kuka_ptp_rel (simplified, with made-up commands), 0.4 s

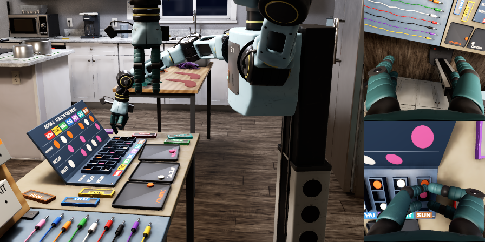R joints 83 66 -108 75 -91 55 -69, 527 -472 57, 20 -4 -98, -18 -98 0, 0, tips 2 0 132, 19 13 106, -19 13 105, -19 -13 105. L joints 3 125 20 116 -49 93 -58, 358 311 400, 0 0 -100, 0 -100 0, 112, tips 19 66 131, 19 -66 131, -19 -66 131, -19 66 131. Torso joints 734. Base. Camera 318 1277 572, -3 -96 -26, -100 4 -1

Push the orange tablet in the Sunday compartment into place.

R: PTP_REL {A1 -2.38, A2 -1.62, A3 -0.19, A4 -2.36, A5 0.59, A6 -2.38, A7 -0.61}
L: PTP_REL {A1 -0.09, A2 0.04, A3 0.02, A4 -0.06, A5 0.01, A6 -0.03, A7 -0.03}
